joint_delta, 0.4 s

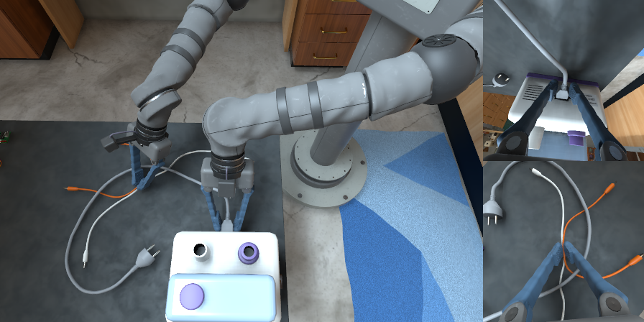R joints 73 10 -72 37 -142 68 5, 830 -150 16, 50 5 -87, 10 -100 0, 2. L joints 94 -2 -120 45 -120 86 -109, 749 88 63, 35 33 -87, -70 71 -1, 24. Camera 846 227 719, -31 -31 -90, -72 69 1

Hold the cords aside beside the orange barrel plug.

R499500501499503498493514 L499499500496501500498522
